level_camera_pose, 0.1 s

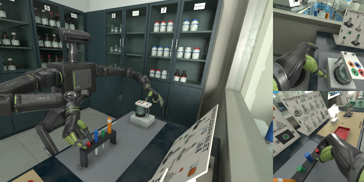R -175 364 448, 69 71 -16, -22 0 -98, 13, tips 15 27 125, 15 67 125, 6 43 74, -10 40 66, -22 39 60. L 144 355 890, -16 70 -70, -98 0 22, 96, tips 15 12 123, 24 -106 124, 6 -106 125, -10 -40 66, -21 -39 60. Base. Camera 1310, 2 29 96, 100 -7 0
R456591362569571484478500402013t500500500i500500500m500500500r500500500l500500500 L536589473484570430402500522096t500500500i500500500m500500500r500500500l500500500 B500500500

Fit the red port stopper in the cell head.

R456591362569571484478500402006t500506500i500497500 Ll500500501
